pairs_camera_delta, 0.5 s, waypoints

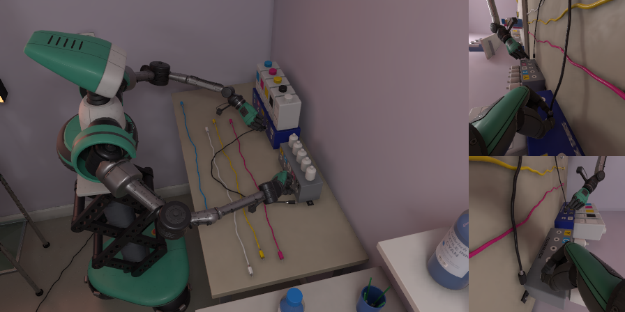R 219 133 1414, 73 36 59, -24 -67 70, 0, tips 13 40 124, 17 51 125, 7 44 68, -10 41 61, -22 39 55. L 125 -134 1689, 74 38 55, -17 -69 70, 1, tips 17 -36 123, 16 -60 126, 7 -45 62, -10 -43 56, -22 -42 51. Base. Camera 1138, -1 -71 -70

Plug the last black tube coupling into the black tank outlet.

R: position x=+1 y=+0 z=+1 rotation rx=+0.4 ry=+0.6 rz=+0.5 thumb thumb_x=+2 thumb_y=+7 thumb_z=-1 index index_x=+1 index_y=-5 index_z=-1 middle middle_x=+0 middle_y=+0 middle_z=+2 ring ring_x=+0 ring_y=-1 ring_z=+2 little little_x=+1 little_y=-1 little_z=+1 | L: position x=+2 y=+0 z=+1 rotation rx=+0.0 ry=+0.0 rz=-0.3 grip=-1 thumb thumb_x=+0 thumb_y=-23 thumb_z=-9 index index_x=+4 index_y=+25 index_z=-11 middle middle_x=+0 middle_y=+0 middle_z=+0 ring ring_x=+0 ring_y=+0 ring_z=+0 little little_x=+0 little_y=+0 little_z=+0 | base forward=+1 left=-1 turn_left=+0.0
